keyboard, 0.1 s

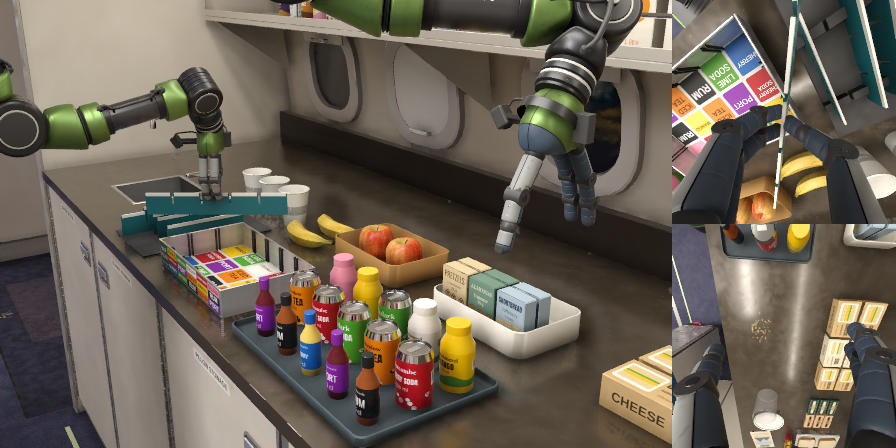R 234 274 787, 0 100 0, 76 0 65, 126, tips 0 -75 146, 12 74 147, -12 74 147. L -268 445 1513, 0 100 -4, 6 4 100, 0, tips 0 6 144, 12 -7 146, -12 -7 146. Base. Camera 579, 0 32 95, 100 1 0

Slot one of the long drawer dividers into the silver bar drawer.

L> d7 s10 e4
